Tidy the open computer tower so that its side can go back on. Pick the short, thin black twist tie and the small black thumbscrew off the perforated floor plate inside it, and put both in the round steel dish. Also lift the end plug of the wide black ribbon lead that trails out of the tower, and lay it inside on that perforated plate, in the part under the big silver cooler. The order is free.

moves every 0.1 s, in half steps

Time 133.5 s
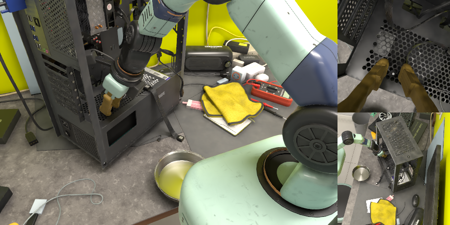C541 R467602371459589520544500590018e519516333

R499502502500500500491
R499502502500500500491
R499502502500500500491
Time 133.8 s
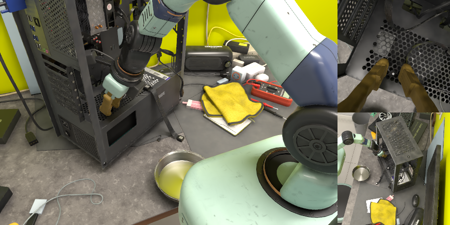C541 R467602371459589521544500590018e519516333

hold
R500502500500500500485
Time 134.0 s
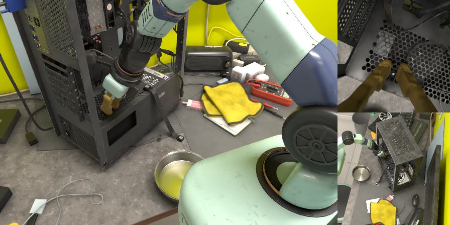C541 R467602371459589520544500590009e519516333

R500500500
hold
